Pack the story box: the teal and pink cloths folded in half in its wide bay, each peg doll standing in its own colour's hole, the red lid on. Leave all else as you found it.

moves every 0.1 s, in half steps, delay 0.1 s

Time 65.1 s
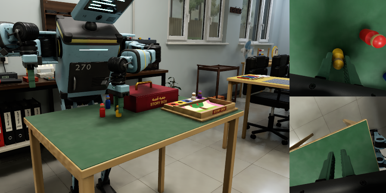C513 R386547480500600500450500586015e317509509 L471580507500600500436500576025e513516572

L573432537
L586444542e567466554
L592462546e565476560
L597482549e564490566
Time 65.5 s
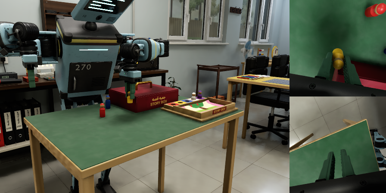C513 R386547480500600500450500586015e317509509 L486564514500600500436501576025e526508582

L601496550e559498569
L601506550e554502571
L601510550e549504574
L601514550e543506573
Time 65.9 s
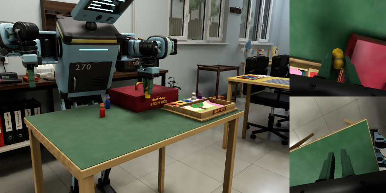C513 R386547480500600500450500586015e317509509 L508562525500600500436500576025e539507596

L599512550500500500500e538504571
L595512549
L592512546
L584516542
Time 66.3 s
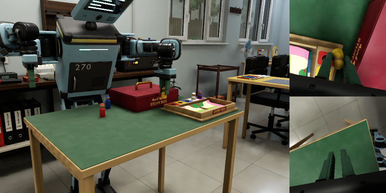C513 R386547480500600500450500586015e317509509 L529565536500600500436500576025e547508612

L575518538
L566516531
L557512527e508500527
L533508517
